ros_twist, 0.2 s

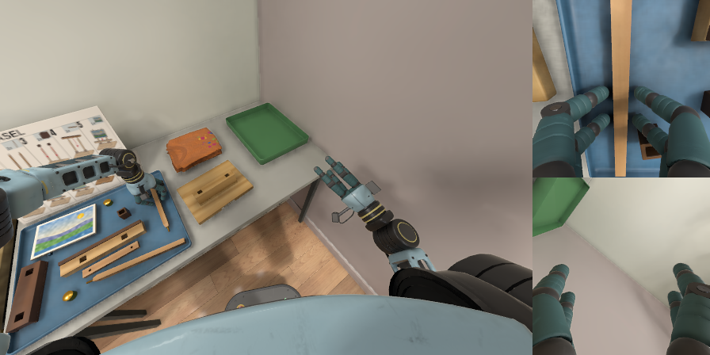R 406 -242 250, 91 40 14, -37 61 70, 112, tips 19 -66 131, 19 66 131, -19 66 131, -19 -66 131. L 548 363 19, 0 0 -100, -42 91 0, 27, tips 19 22 131, 19 -22 131, -19 -22 131, -19 22 131. Base. Camera 125 -12 636, 58 -10 -81, -17 -99 0

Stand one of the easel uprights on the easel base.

right_twist: {linear: {x: 0.000, y: 0.000, z: 0.000}, angular: {x: 0.00, y: 0.00, z: 0.00}}
right_gripper: {position: 0.112}
right_thumb: {thumb_x: 0.000, thumb_y: 0.000, thumb_z: 0.000}
right_index: {index_x: 0.000, index_y: 0.000, index_z: 0.000}
right_middle: {middle_x: 0.000, middle_y: 0.000, middle_z: 0.000}
right_ring: {ring_x: 0.000, ring_y: 0.000, ring_z: 0.000}
left_twist: {linear: {x: 0.000, y: 0.000, z: 0.000}, angular: {x: 0.00, y: 0.00, z: 0.00}}
left_gripper: {position: 0.015}
left_thumb: {thumb_x: 0.000, thumb_y: -0.031, thumb_z: 0.000}
left_index: {index_x: 0.000, index_y: 0.030, index_z: 0.001}
left_middle: {middle_x: 0.000, middle_y: 0.030, middle_z: 0.001}
left_ring: {ring_x: 0.000, ring_y: -0.026, ring_z: -0.001}
cmd_vel: {linear: {x: 0.000, y: 0.000}, angular: {z: 0.00}}
